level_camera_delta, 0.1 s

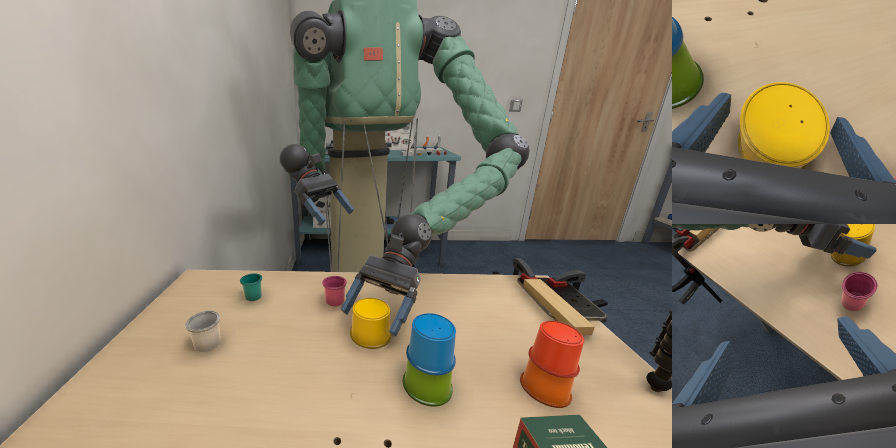R -6 267 792, 56 63 -54, -69 0 -72, 101. L 59 382 496, -50 57 -65, -79 1 62, 100. Camera 426, -1 35 94, 100 2 0

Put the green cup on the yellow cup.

R500500500 L512483514500499500500
